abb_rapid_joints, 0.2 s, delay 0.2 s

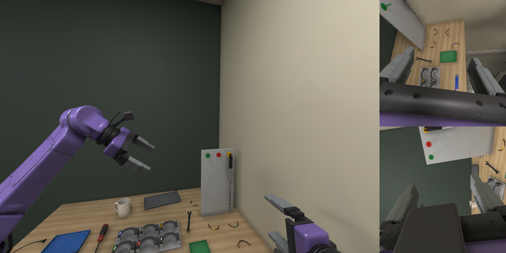R joints 139 43 62 126 18 46 -6, 541 -15 421, 85 51 -13, -8 -12 -99, 94. L joints 151 76 85 92 84 110 -72, 442 364 565, 64 -46 -61, -75 -52 -40, 94. Torso joints 771. Base. Camera 132 42 704, 89 46 -7, 46 -89 0
T_ROB_R: MoveAbsJ [139.4,42.8,61.7,126.0,18.2,45.9,-5.6], vmax, fine, tool0;
T_ROB_R: g_MoveTo 94.0;
T_ROB_L: MoveAbsJ [150.8,76.1,84.7,91.8,84.2,110.2,-71.7], vmax, fine, tool0;
T_ROB_L: g_MoveTo 94.0;
Set_torso [771.2];
Set_base [0.0,0.0,0.0];

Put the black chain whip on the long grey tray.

T_ROB_R: MoveAbsJ [142.3,29.0,53.2,116.8,10.2,47.2,-19.2], vmax, fine, tool0;
T_ROB_L: MoveAbsJ [150.8,76.1,84.7,91.8,84.3,110.2,-71.8], vmax, fine, tool0;
